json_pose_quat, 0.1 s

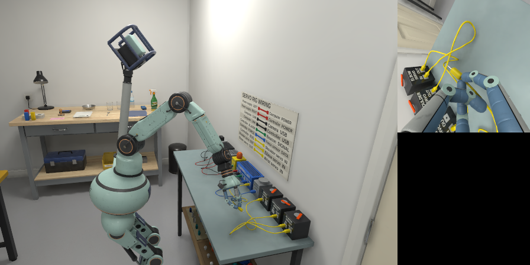R 458 -393 78, 17 -58 -80, -13 79 -60, 13, tips 0 28 103, 8 -1 143, -8 0 143. Base. Camera -6 -1339 795, 25 92 -32, 97 -25 3
{"arm": {"position": [0.458, -0.393, 0.078], "rotation": [0.061, -0.090, 0.943, -0.314], "gripper": 0.013, "thumb": [0.000, 0.028, 0.103], "index": [0.008, -0.001, 0.143], "middle": [-0.008, 0.000, 0.143]}, "base": [0.000, 0.000, 0.000]}

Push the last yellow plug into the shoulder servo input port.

{"arm": {"position": [0.473, -0.396, 0.081], "rotation": [0.093, -0.161, 0.934, -0.307], "gripper": 0.012, "thumb": [0.000, 0.028, 0.102], "index": [-0.007, -0.002, 0.135], "middle": [0.006, -0.002, 0.135]}}
